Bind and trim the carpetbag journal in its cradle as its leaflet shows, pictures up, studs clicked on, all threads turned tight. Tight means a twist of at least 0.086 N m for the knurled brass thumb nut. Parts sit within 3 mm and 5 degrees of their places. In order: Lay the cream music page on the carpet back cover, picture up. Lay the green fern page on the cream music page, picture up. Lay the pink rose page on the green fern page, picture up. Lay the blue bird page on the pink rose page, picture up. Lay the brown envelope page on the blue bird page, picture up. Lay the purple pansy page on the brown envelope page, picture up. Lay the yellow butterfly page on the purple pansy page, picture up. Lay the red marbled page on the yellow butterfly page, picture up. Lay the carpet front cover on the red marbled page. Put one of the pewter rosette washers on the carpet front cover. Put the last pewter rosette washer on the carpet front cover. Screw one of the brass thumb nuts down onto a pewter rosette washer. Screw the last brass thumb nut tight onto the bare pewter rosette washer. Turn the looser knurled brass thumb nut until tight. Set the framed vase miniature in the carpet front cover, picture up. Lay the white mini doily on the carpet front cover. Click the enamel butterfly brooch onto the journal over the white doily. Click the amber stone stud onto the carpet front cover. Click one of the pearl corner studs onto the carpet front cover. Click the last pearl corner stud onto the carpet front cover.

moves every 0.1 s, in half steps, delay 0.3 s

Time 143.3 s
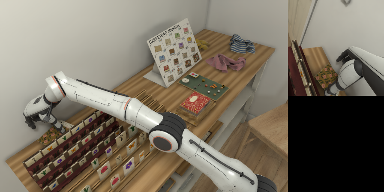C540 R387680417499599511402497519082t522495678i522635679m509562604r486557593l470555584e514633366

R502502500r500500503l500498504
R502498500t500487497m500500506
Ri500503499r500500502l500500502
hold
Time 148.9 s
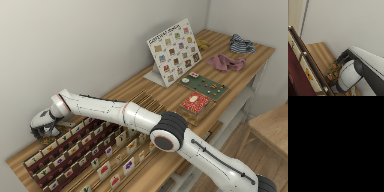C540 R386699416497600504404496529064t522511677i521628679m509564589r485560579l469559572e515631365

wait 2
Rt500506500i500491500
Rt500499500i500499500
Ri500501500
Rt500499500i500501500
Rt500499500i500502500
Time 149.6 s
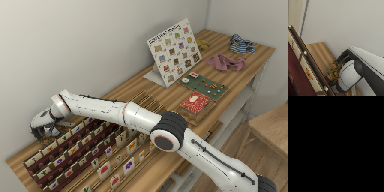C540 R386699416497600505404496529064t522511677i521628678m509564589r485560579l469559572e515631365

Rt500498500i500502500
Rt500488500i500507500m500498506r500500504l501498503
Ri500507500m500497510r500498505l501496505
Rt500492500i500504500m500497511r501496506l501497508
Ri500499500m500500509r500498508l500499505
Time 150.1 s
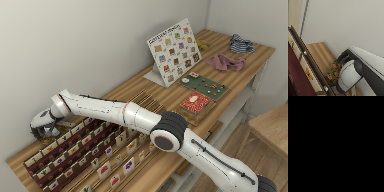C540 R386699416497600504404496529068t521508676i521632678m509564589r485560579l469559572e515631365

Ri500497500m500501506l501500503
Rr500501505l501500502
Rm500500502r500500503l501500502
Rr500500503l500500503
